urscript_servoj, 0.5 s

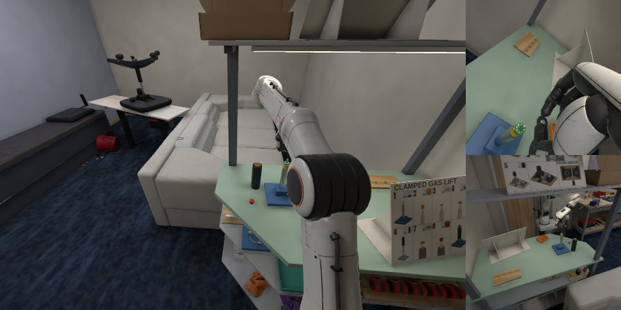R joints -9 27 62 -76 117 56, 683 -40 278, 0 0 -100, 2 -100 0, 6, tips 25 46 155, 26 84 157, 9 63 92, -14 60 82, -31 58 74. Torso joints 426. Base. Camera 31 163 692, 83 6 -56, 7 -100 0
servoj([-0.1506, 0.4678, 1.0867, -1.3205, 2.0392, 0.9795])
rq_move(244)
set_thumb([0.025, 0.046, 0.155])
set_index([0.026, 0.084, 0.157])
set_middle([0.009, 0.063, 0.092])
set_ring([-0.014, 0.060, 0.082])
set_little([-0.031, 0.058, 0.074])
set_torso([0.426])
set_base([0.000, 0.000, 0.0000])

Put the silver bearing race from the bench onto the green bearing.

servoj([-0.1482, 0.5217, 1.0472, -1.3355, 2.0675, 0.9473])
rq_move(255)
set_thumb([0.025, 0.049, 0.153])
set_index([0.026, 0.080, 0.155])
set_ring([-0.014, 0.060, 0.081])
